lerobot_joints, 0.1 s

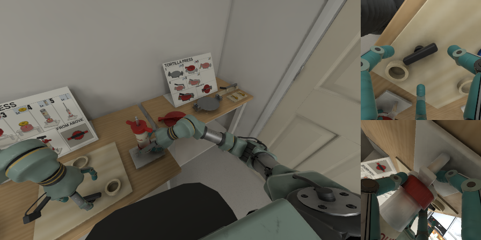R joints 40 33 -50 112 -137 68 33, 502 -11 53, 32 72 -62, -92 8 -38, 61, tips 0 -33 146, 31 18 147, -37 27 148. L joints 93 55 -106 132 -126 94 137, 365 242 67, 0 0 -100, 4 100 0, 96, tips 0 56 146, 48 -28 146, -48 -28 146. Torso joints 344. Base. Camera 103 -28 575, 68 -25 -69, -35 -94 0
{"right_j1.pos": 39.6, "right_j2.pos": 32.8, "right_j3.pos": -49.9, "right_j4.pos": 111.9, "right_j5.pos": -137.4, "right_j6.pos": 67.5, "right_j7.pos": 32.7, "right_grip.pos": 43, "right_thumb_x.pos": 0.0, "right_thumb_y.pos": -33.2, "right_thumb_z.pos": 145.7, "right_index_x.pos": 31.3, "right_index_y.pos": 17.8, "right_index_z.pos": 146.8, "right_middle_x.pos": -36.9, "right_middle_y.pos": 27.4, "right_middle_z.pos": 148.1, "left_j1.pos": 92.8, "left_j2.pos": 55.3, "left_j3.pos": -106.0, "left_j4.pos": 132.1, "left_j5.pos": -126.5, "left_j6.pos": 94.0, "left_j7.pos": 136.7, "left_grip.pos": 68, "left_thumb_x.pos": 0.0, "left_thumb_y.pos": 56.3, "left_thumb_z.pos": 146.4, "left_index_x.pos": 48.2, "left_index_y.pos": -28.2, "left_index_z.pos": 146.1, "left_middle_x.pos": -48.5, "left_middle_y.pos": -28.0, "left_middle_z.pos": 146.3, "t1.pos": 344.1, "forward.pos": 0.0, "left.pos": 0.0, "turn_left.pos": 0.0}

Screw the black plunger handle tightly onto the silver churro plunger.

{"right_j1.pos": 39.5, "right_j2.pos": 32.8, "right_j3.pos": -50.0, "right_j4.pos": 111.9, "right_j5.pos": -137.6, "right_j6.pos": 67.4, "right_j7.pos": 32.6, "right_grip.pos": 32, "right_thumb_x.pos": 0.0, "right_thumb_y.pos": -17.5, "right_thumb_z.pos": 140.4, "right_index_x.pos": 30.6, "right_index_y.pos": 18.4, "right_index_z.pos": 146.7, "right_middle_x.pos": -19.4, "right_middle_y.pos": 11.4, "right_middle_z.pos": 143.8, "left_j1.pos": 89.3, "left_j2.pos": 54.5, "left_j3.pos": -108.0, "left_j4.pos": 131.1, "left_j5.pos": -129.9, "left_j6.pos": 90.8, "left_j7.pos": 138.4, "left_grip.pos": 68, "left_thumb_x.pos": 0.0, "left_thumb_y.pos": 56.8, "left_thumb_z.pos": 146.1, "left_index_x.pos": 48.6, "left_index_y.pos": -28.1, "left_index_z.pos": 145.9, "left_middle_x.pos": -48.7, "left_middle_y.pos": -28.2, "left_middle_z.pos": 146.1, "t1.pos": 345.1, "forward.pos": 0.0, "left.pos": 0.1, "turn_left.pos": 0.0}
